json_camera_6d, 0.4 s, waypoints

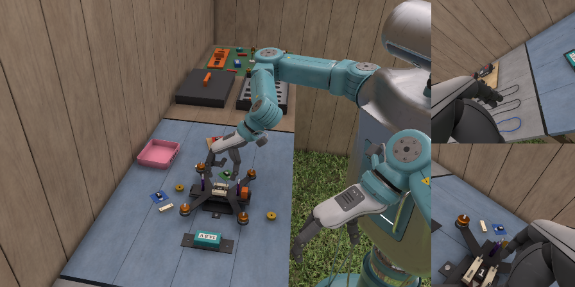R 17 90 1038, -6 92 38, -98 -13 15, 32, tips 15 14 124, 15 79 126, 6 43 74. L 202 186 657, -1 83 55, 97 -13 22, 96, tips 15 12 123, 21 -106 124, 4 -106 125. Base. Camera 744, 1 -83 -55
{"right": {"position": [0.017, 0.090, 1.038], "rotation": [-0.184, 0.360, -0.915, -0.981, -0.127, 0.147], "gripper": 0.032, "thumb": [0.015, 0.014, 0.124], "index": [0.015, 0.079, 0.126], "middle": [0.006, 0.043, 0.074]}, "left": {"position": [0.202, 0.186, 0.657], "rotation": [-0.254, -0.538, 0.804, 0.967, -0.134, 0.217], "gripper": 0.096, "thumb": [0.015, 0.012, 0.123], "index": [0.021, -0.106, 0.124], "middle": [0.004, -0.106, 0.125]}, "base": [0.000, 0.000, 0.000]}

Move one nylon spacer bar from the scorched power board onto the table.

{"right": {"position": [0.016, 0.116, 1.055], "rotation": [-0.183, 0.361, -0.914, -0.981, -0.125, 0.147], "gripper": 0.032, "thumb": [0.015, 0.014, 0.124], "index": [0.015, 0.079, 0.126], "middle": [0.006, 0.043, 0.074]}, "left": {"position": [0.202, 0.186, 0.657], "rotation": [-0.254, -0.538, 0.804, 0.967, -0.134, 0.217], "gripper": 0.096, "thumb": [0.015, 0.012, 0.123], "index": [0.021, -0.106, 0.124], "middle": [0.004, -0.106, 0.125]}, "base": [0.000, 0.000, 0.000]}
